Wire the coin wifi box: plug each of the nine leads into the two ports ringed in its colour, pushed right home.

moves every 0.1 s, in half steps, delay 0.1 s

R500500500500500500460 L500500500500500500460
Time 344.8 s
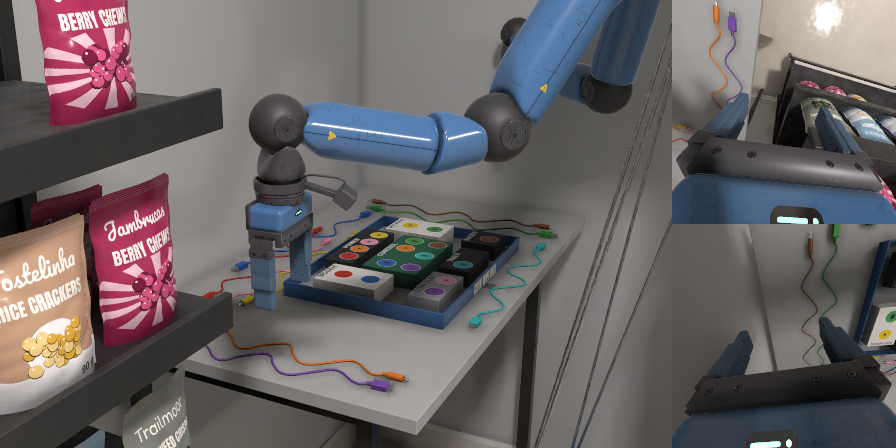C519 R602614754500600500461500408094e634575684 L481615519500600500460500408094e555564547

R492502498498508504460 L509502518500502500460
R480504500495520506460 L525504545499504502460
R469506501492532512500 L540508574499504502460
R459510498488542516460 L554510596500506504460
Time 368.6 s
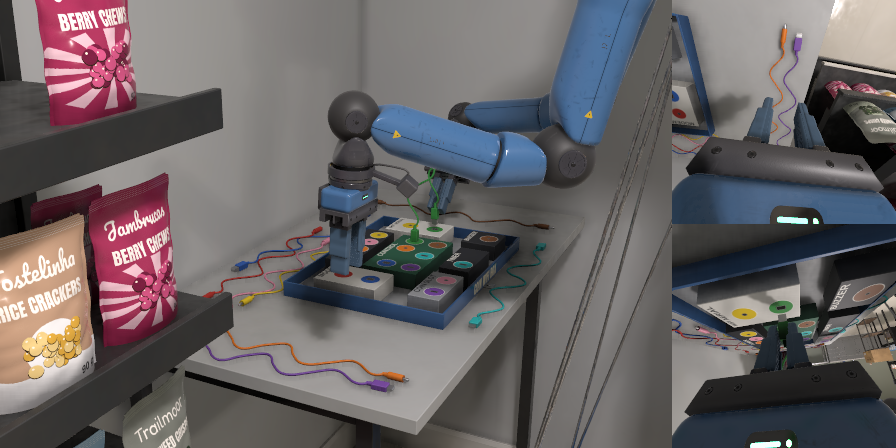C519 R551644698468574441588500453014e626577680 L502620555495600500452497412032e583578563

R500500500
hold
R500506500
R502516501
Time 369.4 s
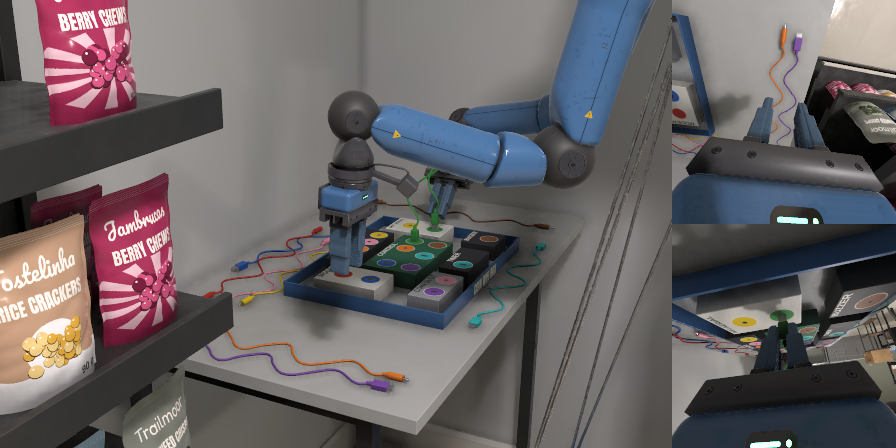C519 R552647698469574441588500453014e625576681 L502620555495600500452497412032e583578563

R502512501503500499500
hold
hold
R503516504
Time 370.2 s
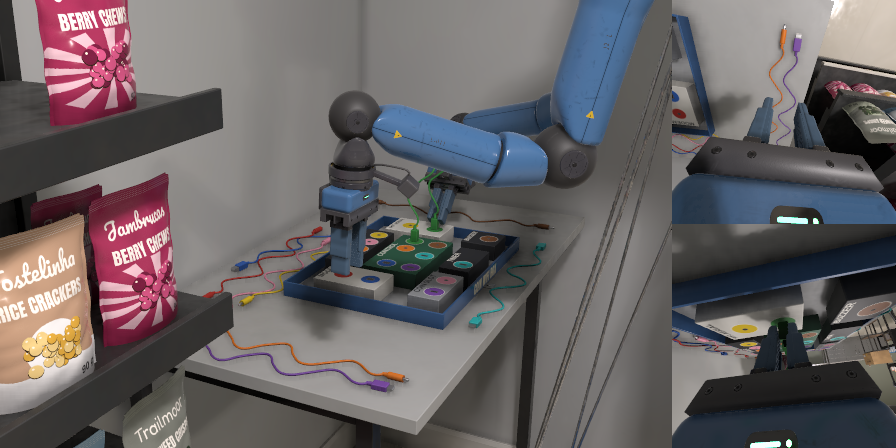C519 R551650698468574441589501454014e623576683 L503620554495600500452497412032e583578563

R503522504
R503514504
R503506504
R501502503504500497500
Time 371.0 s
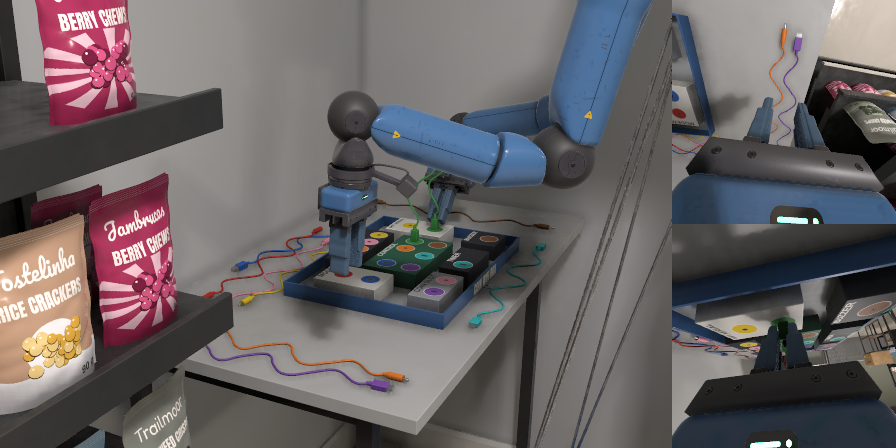C519 R551650698469575441589500454014e624576682 L502620555495600500452497412032e583578563

R501500503
R502500501500500500514
hold
hold
hold
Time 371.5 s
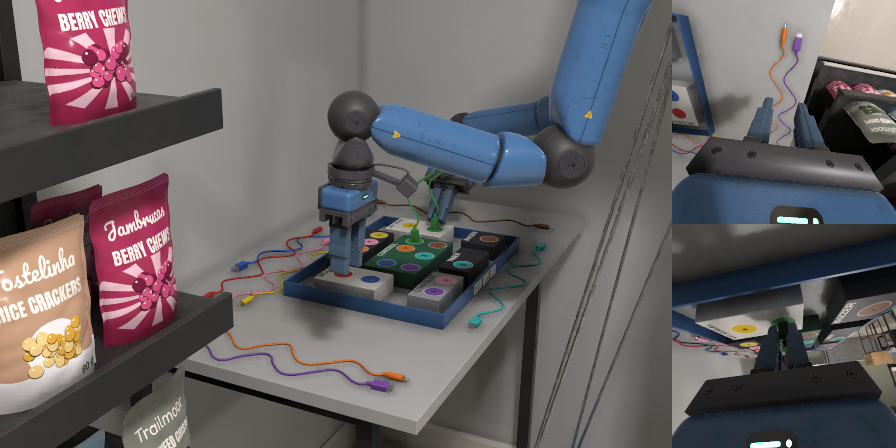C519 R551650698469575441589501453014e624576682 L502620555495600500452497412032e583578563

R500500500
hold
R499496502 L503500504498502499503
R506484511 L517506517493512497500
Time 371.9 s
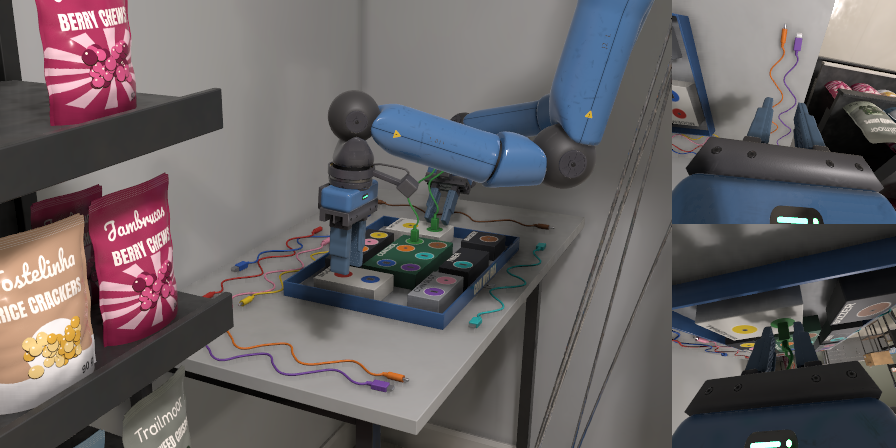C519 R552650698469575442589500453028e624576682 L502620555495600500452497412032e583578563

R513470524 L536514532487524494500
R521452541501502498500 L552520549482534491500
R526436557500506496500 L563524558477542492500
R527430575499516488500 L570528562476546491500
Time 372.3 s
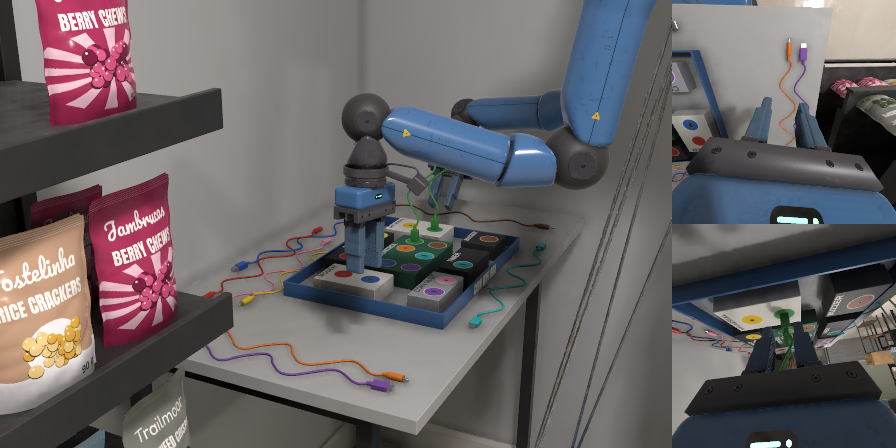C519 R555642705469576443588500452028e626576682 L511624564499599489434491425035e589579565

R525428587500528482500 L570528562476546491500
R524426591500536476500 L570528562476548489500
R525424587500540471504 L569528559476548489500
R523428582500544471500 L571528556476548491500
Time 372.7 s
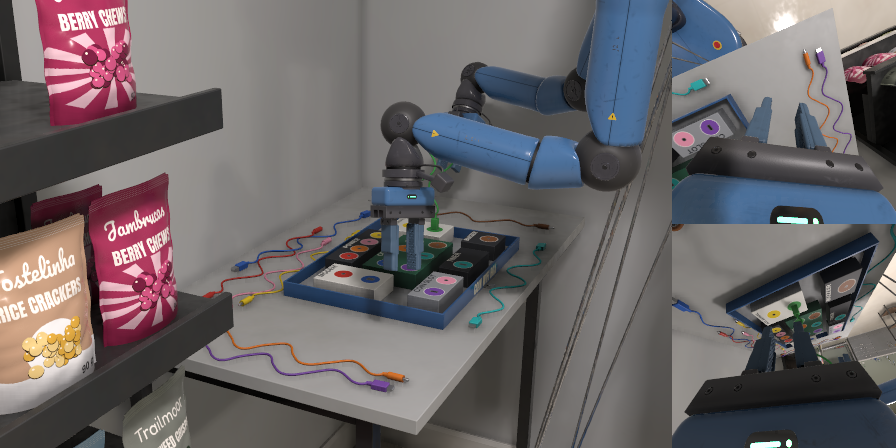C519 R561625724468580450574488433028e626575688 L527630577498595470411485457035e600580565

R523438577501548470500 L571528556477548492500
R523458568506548469500 L571528556478548490500
R524478558509548471500 L572528554478550490500
R520496547514546471500 L571532551480550491500
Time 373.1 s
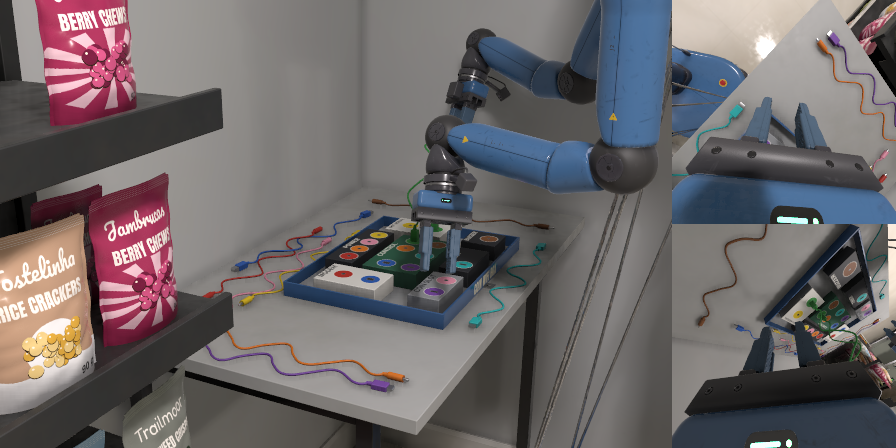C519 R566613741471589464540477412032e624573694 L543636590490588455401486496035e605580561

R516508536518544471500 L567540549480548491500
R515514529518544471500 L562554542480544491500
R515518525518546471500 L554564536482542491500
R513516524520544472500 L539558525488532492500
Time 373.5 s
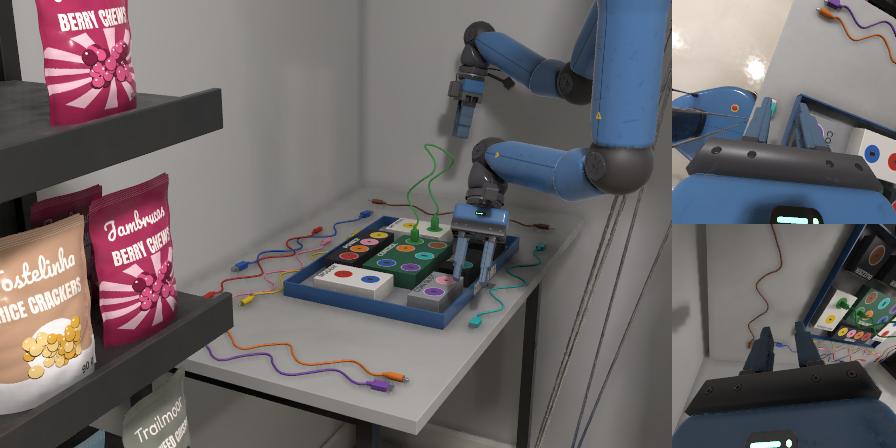C519 R570615749483597484502484401032e624573694 L557646600476581446406495534035e603580560

R512514521518538475500 L526548515492522494500
R510512516516530481500 L512528508495510496500
R508508511511524485500 L504508502
hold
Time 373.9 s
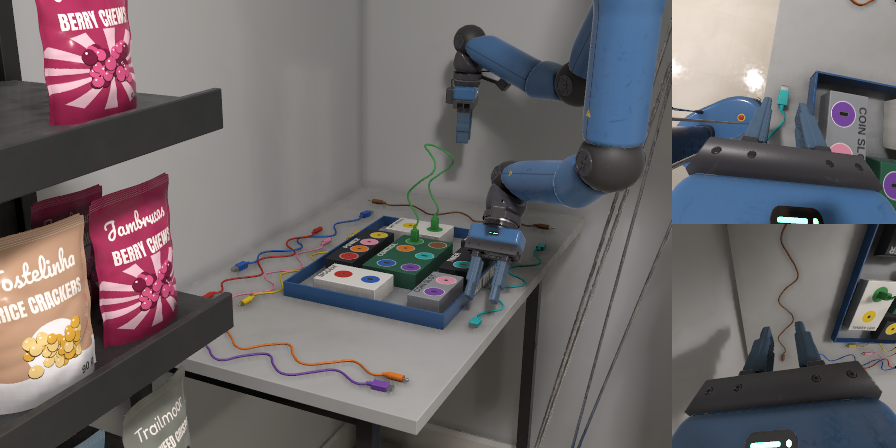C519 R573618753498600499473499404032e622573691 L562655603471578445412500547035e601580563

R502500501501502498500
hold
R500500500500500500500
L500502500499500502500
L496508494489500506500
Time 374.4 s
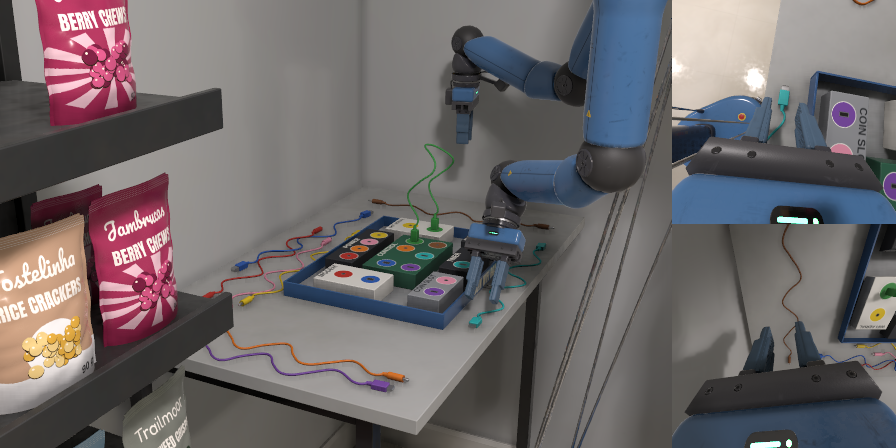C519 R573619754500600500470500405032e622573691 L562655602471579445412500547035e601580563

L492516485478500509500
L489520481471500515500
L489522481470500517500
L493518488481500511500
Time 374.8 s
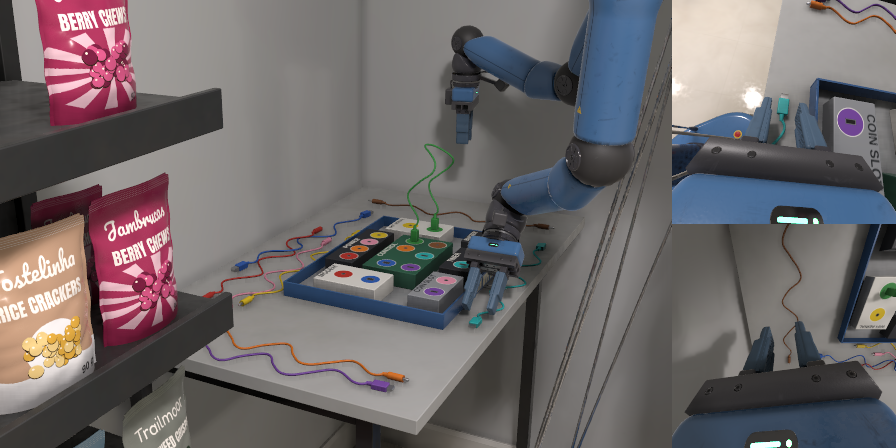C519 R573619753500600500470500405032e622573691 L560659599465565432412501547035e599580571

L498514495493500506500
L501510498
L501506498500500500465
hold
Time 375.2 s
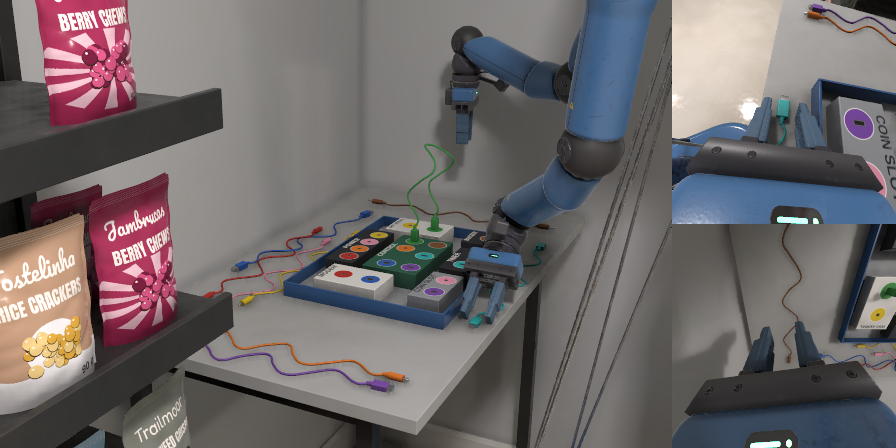C519 R573619754500600500470500405032e622573691 L560662598462559429412500547035e598579578

L500502500
hold
hold
hold
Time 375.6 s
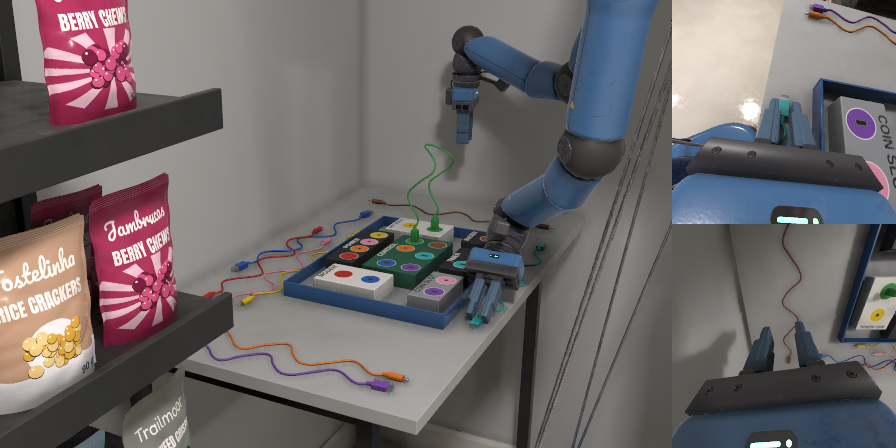C519 R573619754500600500470500405032e622573691 L560662598462559428412500547016e598579578

hold
hold
hold
L499486502503500499500
L500468504506500496500
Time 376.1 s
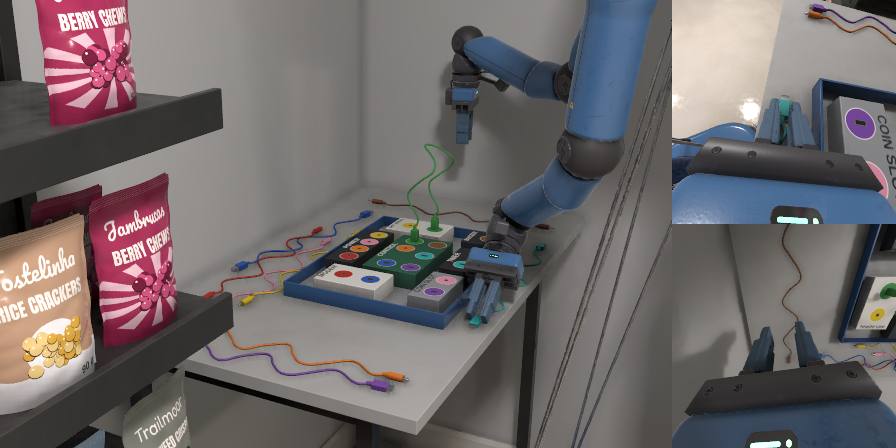C519 R573619754500600500470500405032e622573691 L560662598462559428412500547016e598579578

L507454512514496489500
L511444523526494481500
L512438535535496477500
L512436545541498473500
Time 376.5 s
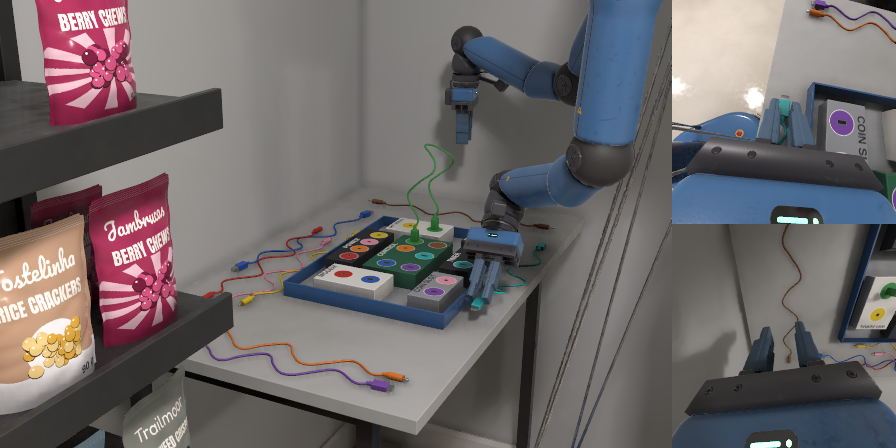C519 R573619754500600500470500405032e622573691 L561652601469570436411502545016e600580568

L507446552546498473500
R500500500 L503458555548500474500
L501464554548500474500
L501468554548500474500
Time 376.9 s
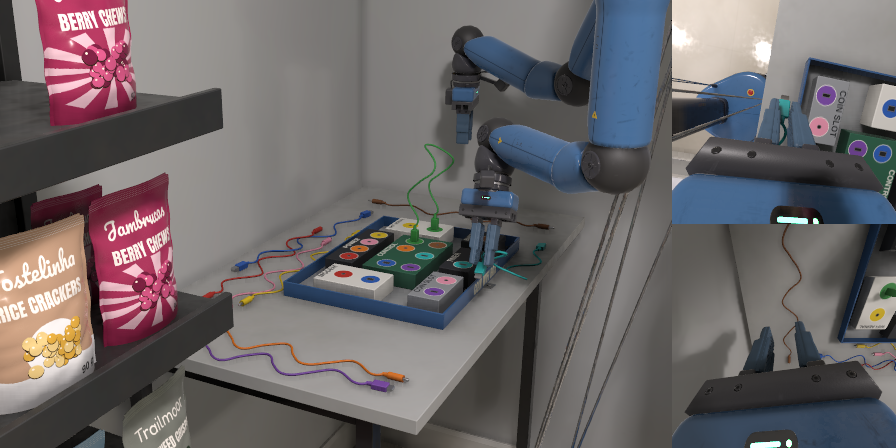C519 R573619753500600500470500405032e622573691 L563640612487592464411505545016e603580560

L502470552549500475500
L500472551549500475500
L499476553549500476500
L499482555550500477500
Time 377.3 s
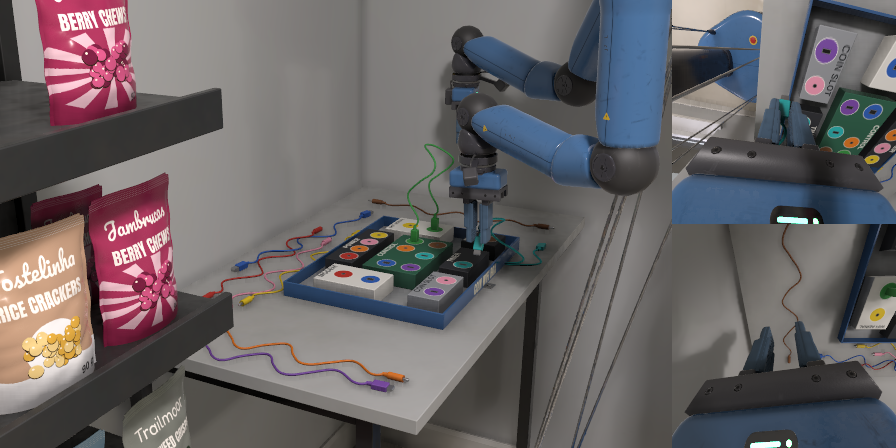C519 R573619753500600500470500405032e622573691 L563633624507600501412506547016e605580558

L493498561550500477500
L487518565549500481500
L483542556543498485500
L482560542533496487500
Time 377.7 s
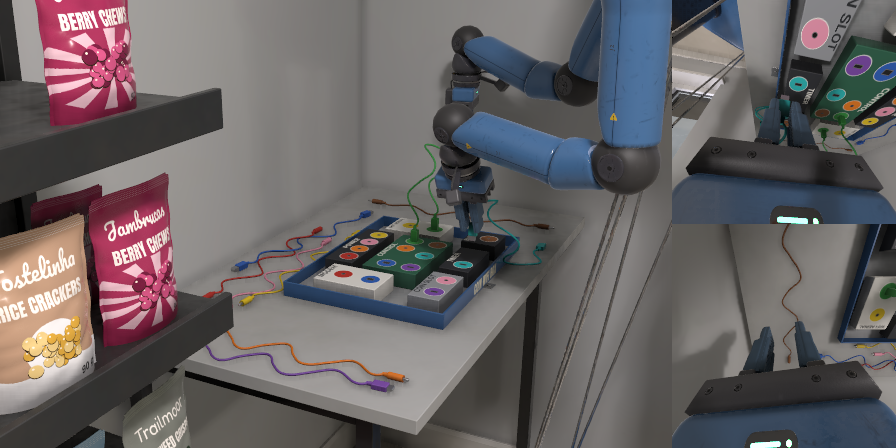C519 R573619753500600500470500405032e622573691 L562633637523590537413502549016e606580560

L489558524519496491500
L497544507
L502524501
L503508499
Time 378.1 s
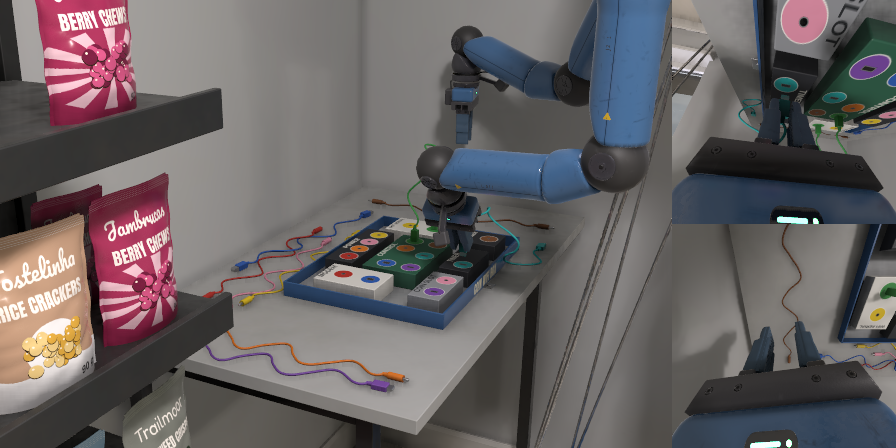C519 R573619754500600500470500405032e622573691 L559644643528581552412500547016e603580563

hold
hold
L501508498
L500516496
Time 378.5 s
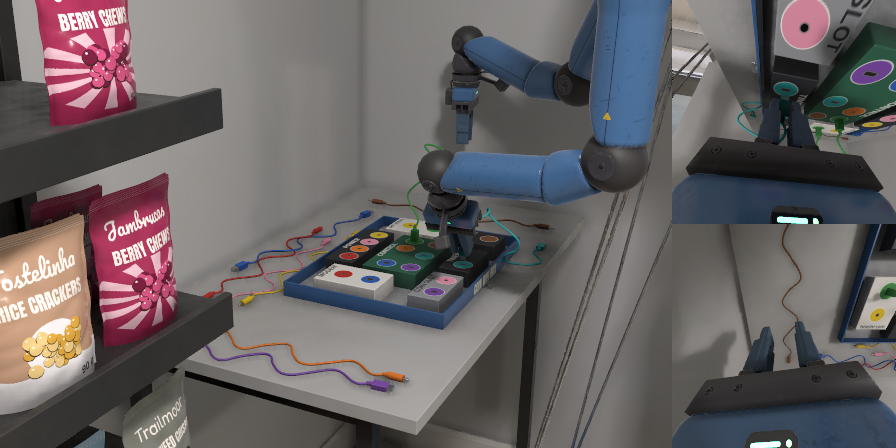C519 R573619753500600500470500405032e622573691 L559646643528581552412500547016e603580563

L499516497
L500512500
L500512500
L501514498499500502500
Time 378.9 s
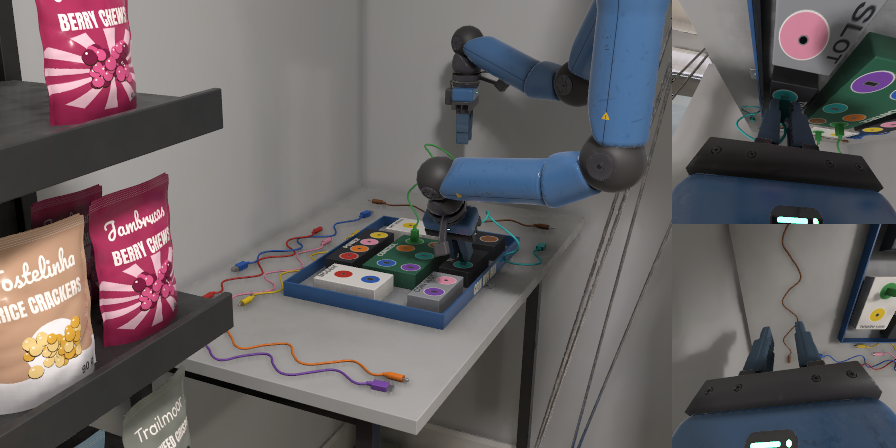C519 R573619753500600500470500405032e622573691 L559649643528581552412500547016e602580563

hold
hold
hold
L501518498496500500500
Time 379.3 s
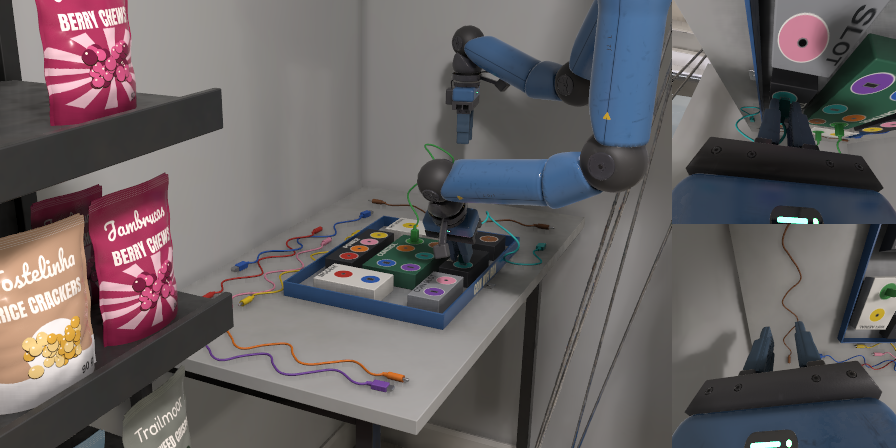C519 R573619753500600500470500405032e622573691 L559649643527581553412499547016e602580563

L501524498
L501522498
L501520498495500502500
L501522498
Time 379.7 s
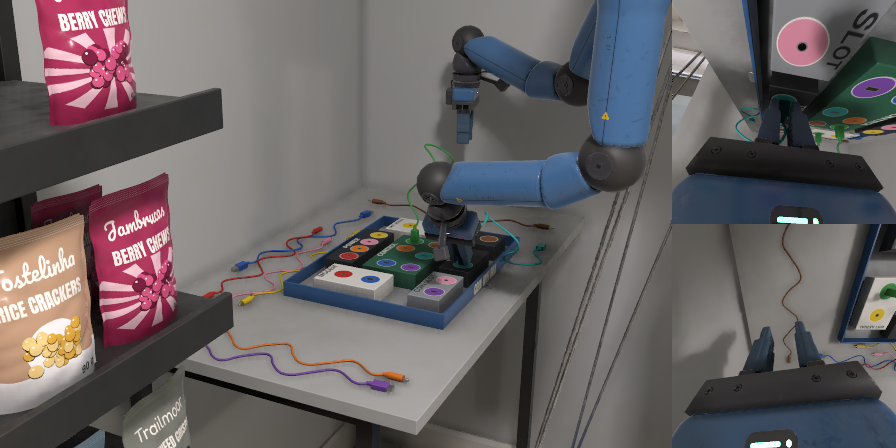C519 R573619753500600500470500405032e622573691 L559650643528580553412500547016e602580564

L501520498
L501512498
L503504499
L503500499497500501500
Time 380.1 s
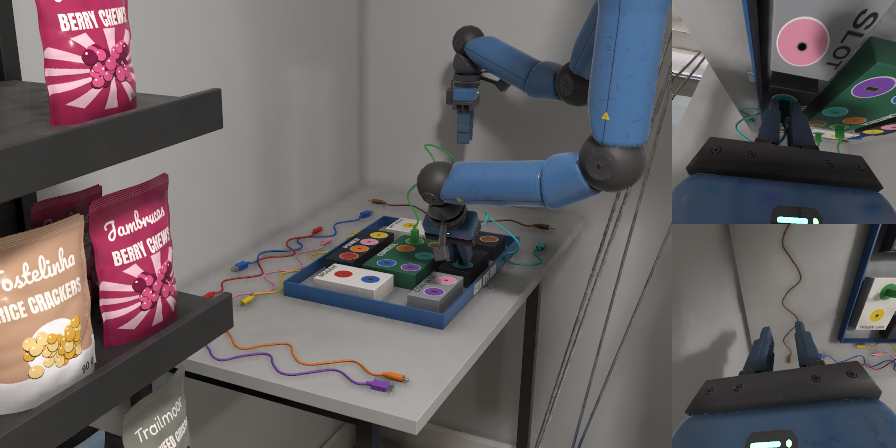C519 R573619753500600500470500405032e622573691 L559650643527581552412500547016e602580564

L503498499
hold
hold
hold
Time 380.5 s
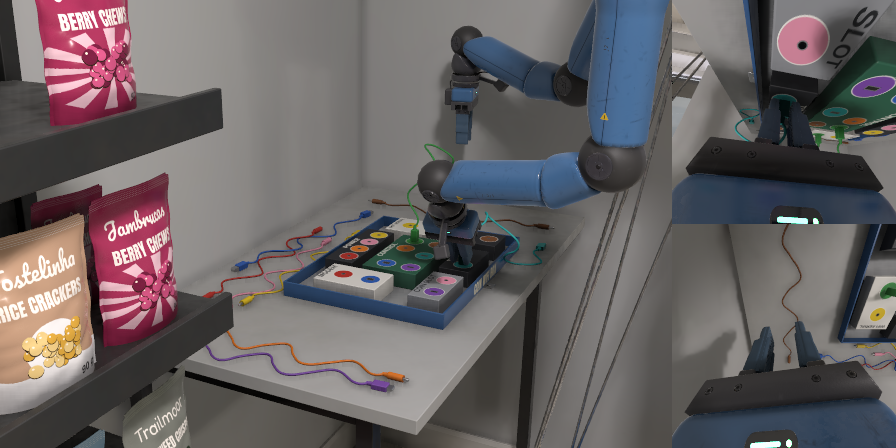C519 R573619754500600500470500405032e622573691 L559650643527581551412500547016e602580563

hold
L500500500
L500502500500500500514
hold
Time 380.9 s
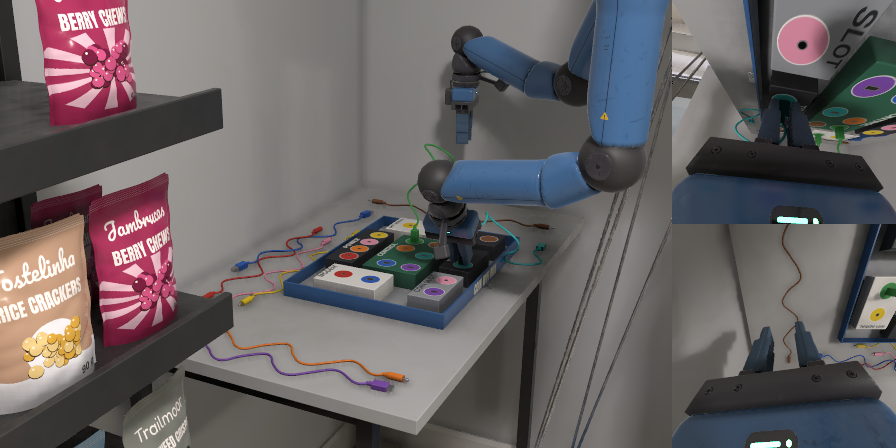C519 R573619753500600500470500405032e622573691 L559650643527582551412500547016e602580564

hold
hold
hold
hold
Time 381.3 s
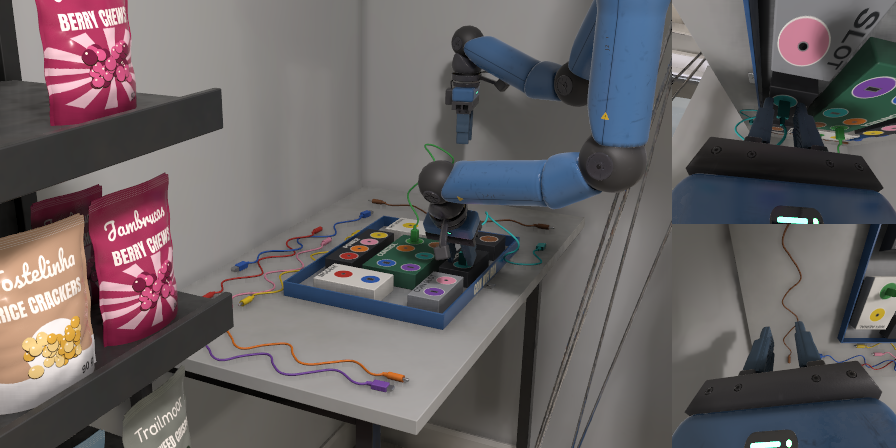C519 R573619753500600500470500405032e622573691 L559651643527582551412499547030e602580564

R502500496501498498503 L499496497
R503498484503488493500 L494482489
R506498469508478488500 L487466476
R508500455510468483500 L473448463498496499500
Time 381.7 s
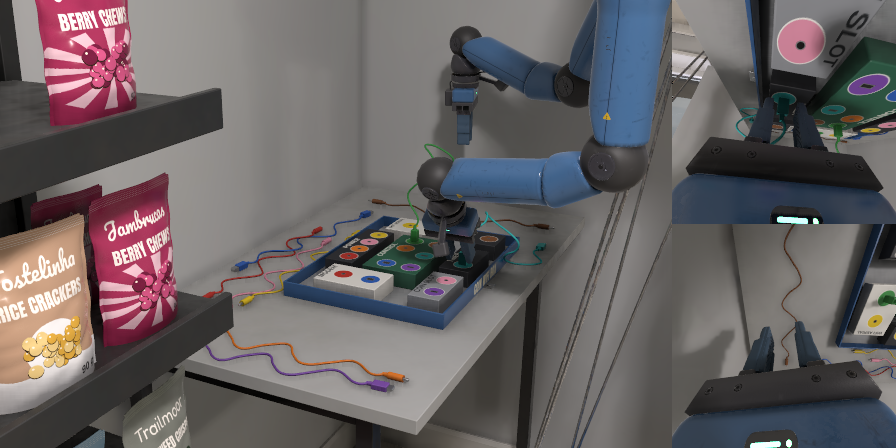C519 R573619752502600501474502404032e622573690 L558649642527582551412499547030e603580563

R511500443510458478500 L459436450496488500500
R512498437511454476500 L443436442488472501500
R512498437512454475500 L433440440481456502500
R514498438513454473500 L436438448477448502500
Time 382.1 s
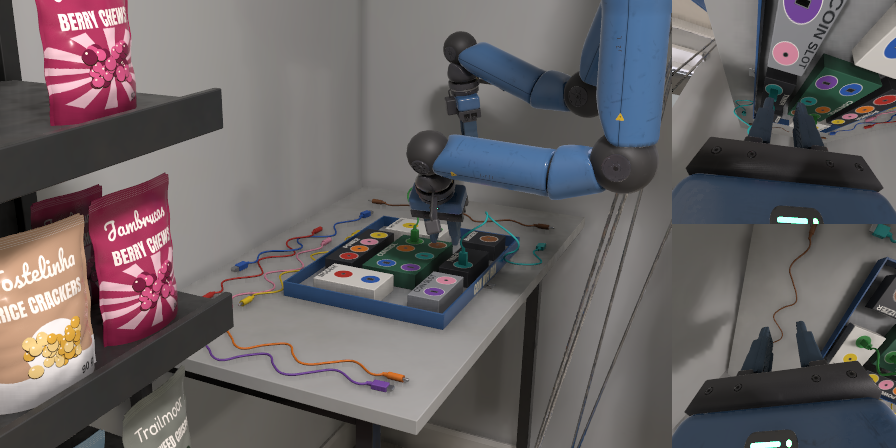C519 R576618739517597515509513401035e625577681 L547634630518585550405501532030e606580562

R513496440512454475500 L443440456476446504503
R513496440512454475500 L443466451476444504500
R513498440510452474500 L440496439477444502500
R510500441510452474500 L435522427477446502500
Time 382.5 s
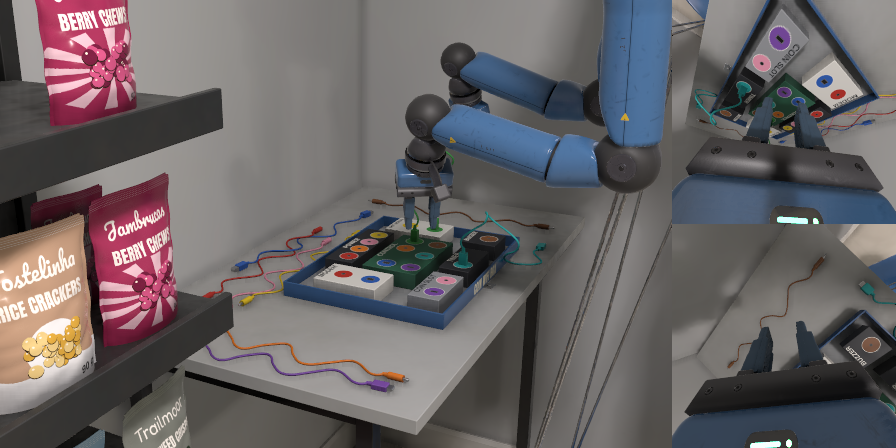C519 R578618725528590532547517413035e631579671 L534625618498593537400501490033e607580561

R509504443510454474500 L432538419477446502500
R506516450508458473500 L435544417479448503500
R503526461506464472500 L440540421479452503500
R500530476503472475500 L451532435482462505500
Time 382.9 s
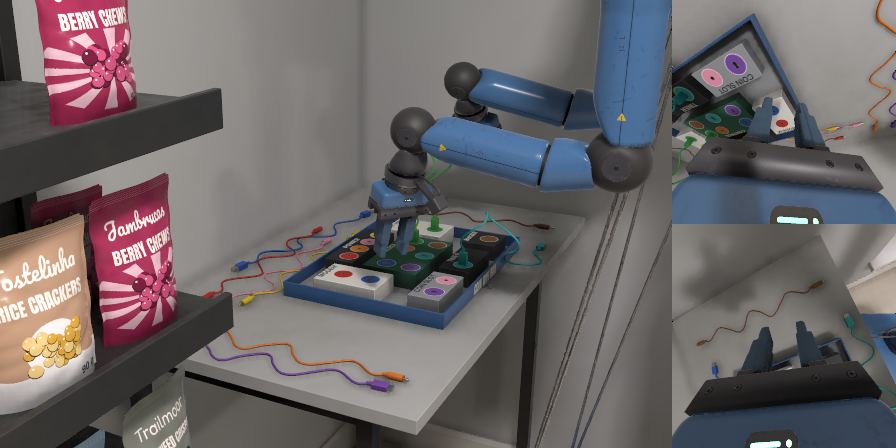C519 R580619714531582548574511433035e638580665 L522632603486597520410496456033e604580563

R498528486500482480500 L466524455488472503500
R498516495500490491500 L482512476493484501500
R500504500 L494502493
R503500499
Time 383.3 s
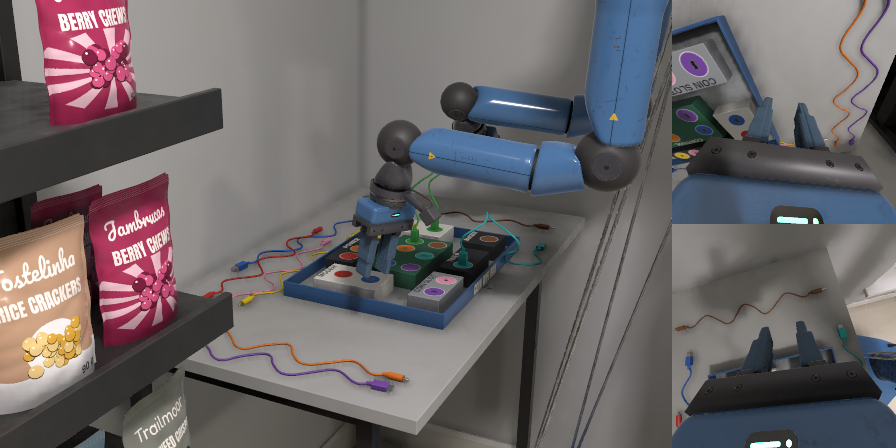C519 R580625710535576554584500446035e638580664 L513637592481598506422489438033e601580565

hold
hold
hold
R513514491504500497500
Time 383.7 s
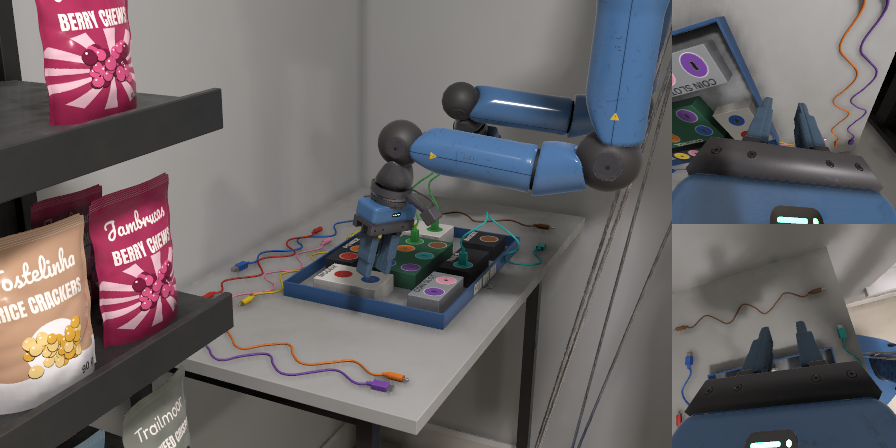C519 R580625710534577554584500446035e639580664 L514637592481598506422489438033e601580565

R528532478507498494500
R545544466510496494500
R559554459512494493500
R565560455514492493500
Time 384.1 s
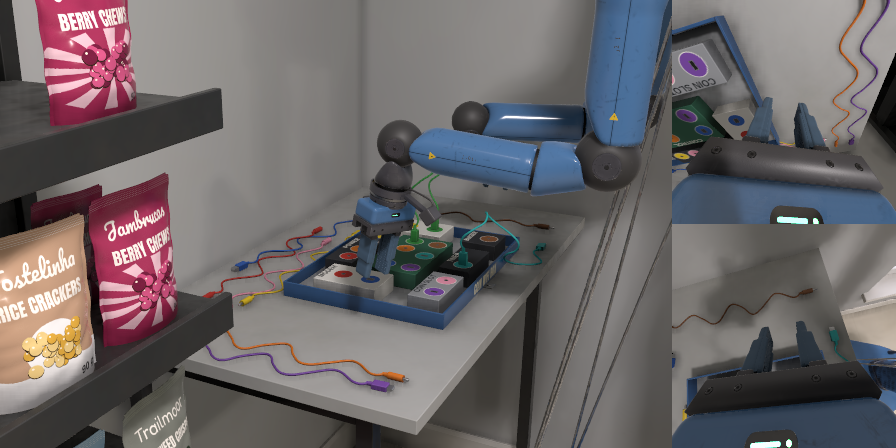C519 R587632704537572560585500448035e644580663 L513637592481598506422489438033e601580565

R566564454512492493500
R561562456512494493500
R554556461511496494500
R544544468509496495500
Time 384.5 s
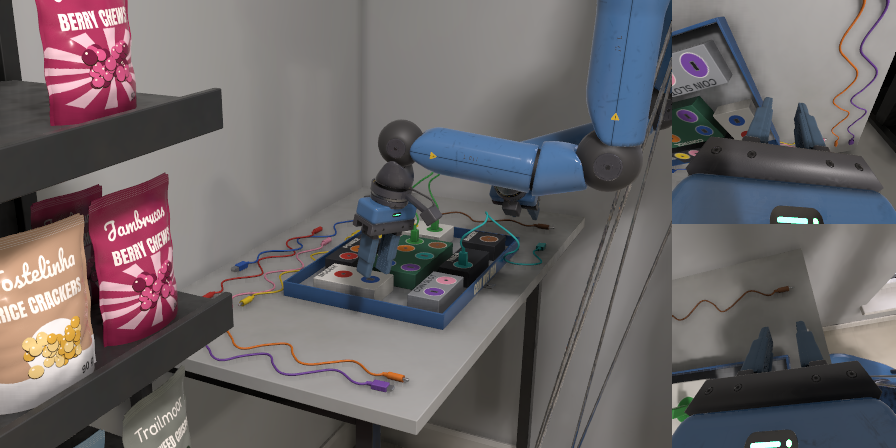C519 R602646694537562569588501453035e653580665 L514637592481598506422489438033e601580565

R533532478506496496500
R519516489502498496500
hold
hold
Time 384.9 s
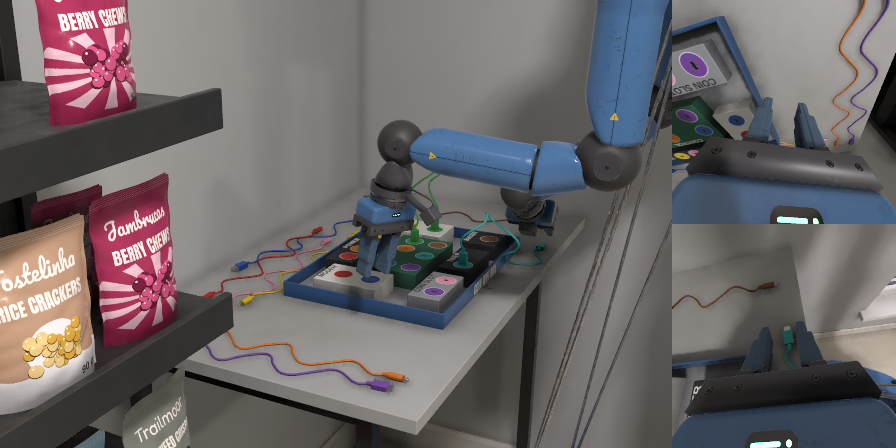C519 R608652690536558573589500455035e654580666 L514637592481598506422489438033e601580565

R500500500
R500502500
R502510501500502500500 L500500500
R505518503
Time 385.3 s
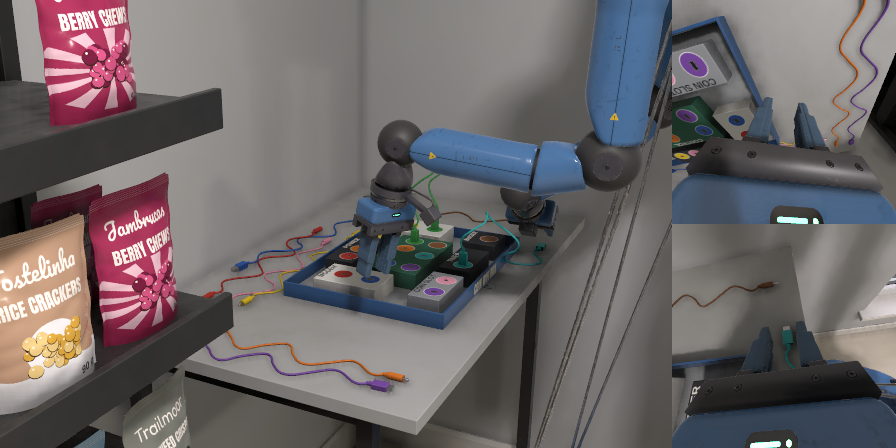C519 R608652690537559572589500455035e654580666 L514637592481598506422489438033e601580565

R506526505
R506530505500502500500
R505526504
R502520501
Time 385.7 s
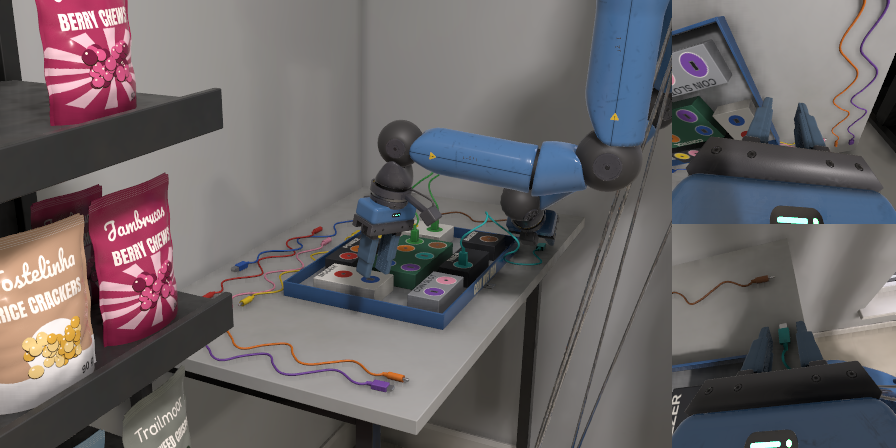C519 R609658691538558572588500453035e652580666 L514637592481598506422489438033e601580565

R500514500
R500508500
hold
hold
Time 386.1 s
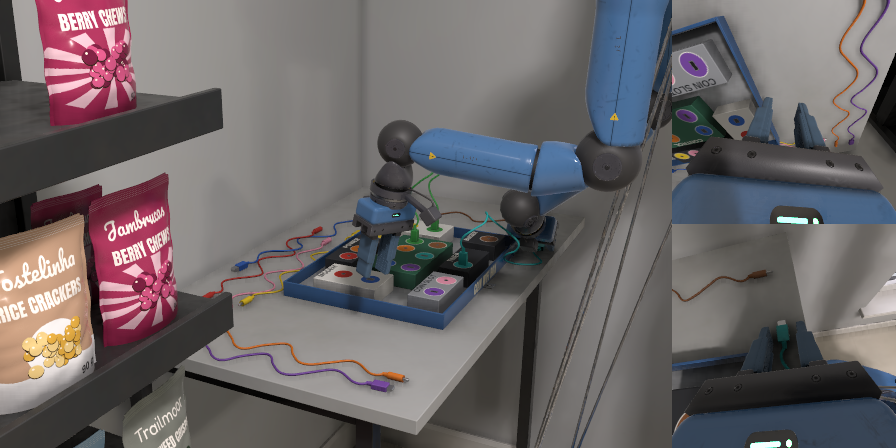C519 R609661692538558572588500453035e650580665 L513637592481598506422489438033e601580565

hold
R500502500
R502504501500500500465
hold
hold
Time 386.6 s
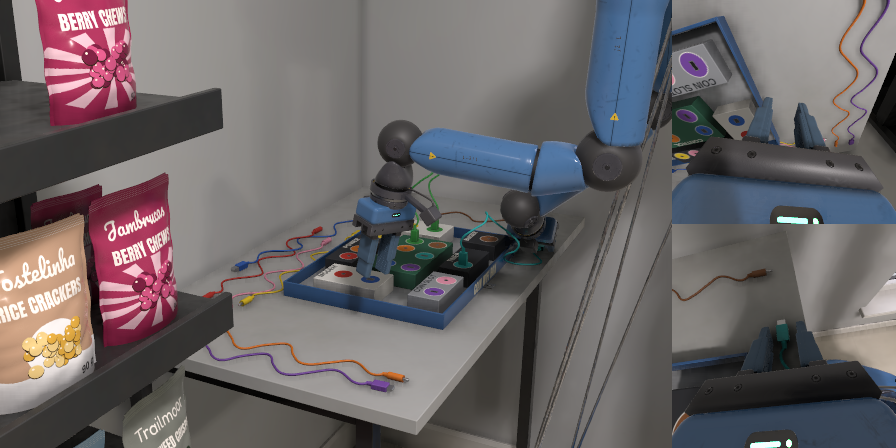C519 R609661692538558572588500453035e650580665 L514637592481598506422489438033e601580565

hold
hold
hold
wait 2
R502480496497500501500
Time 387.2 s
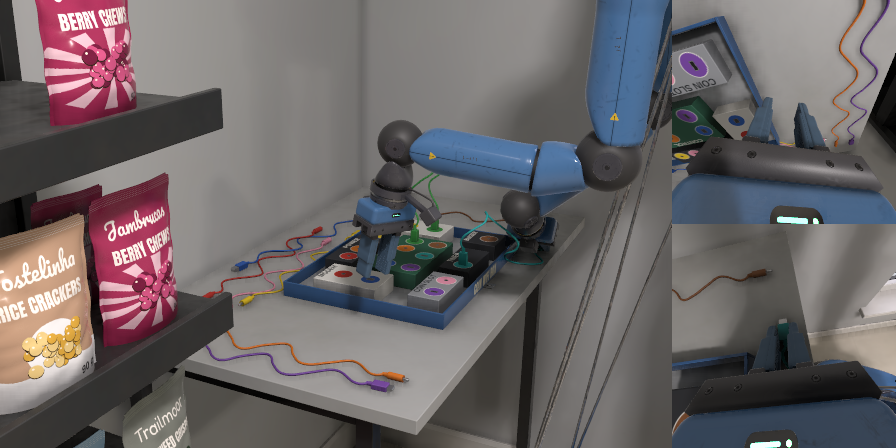C519 R609661692538558572588500453016e650580665 L513637592481598506422489438033e601580565

R501456489494502504500
R497438474482502509500
R490424460471502515500
R477416445462500520500
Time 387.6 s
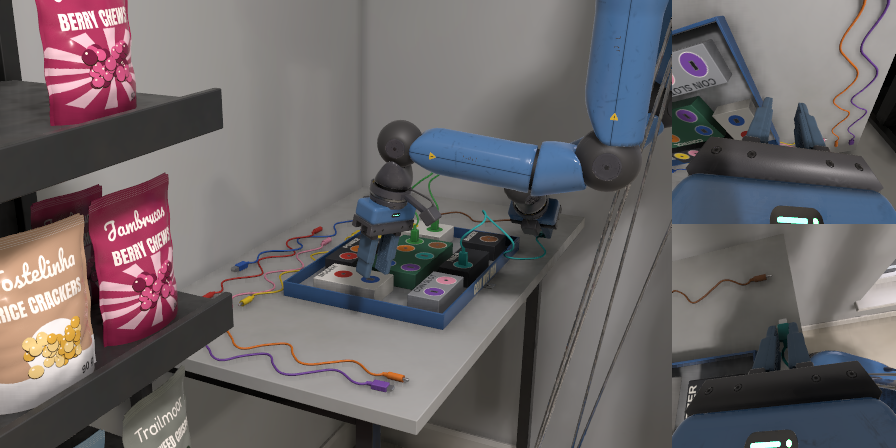C519 R609651687535568565588500453016e657579667 L513637592481598506422489438033e601580565

R460412435456498523500
R439418432451498524500
R422426430451498525500
R412432432451496525500
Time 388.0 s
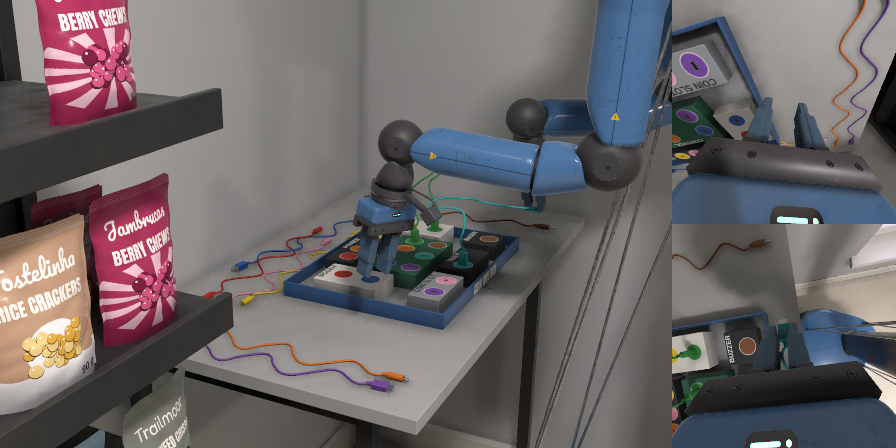C519 R598632673520591537589500454016e665578668 L514637592481598506422489438033e601580565

R410436433451496525500
R409438435449496524500
R407440439448494526500
R403448443448494526500
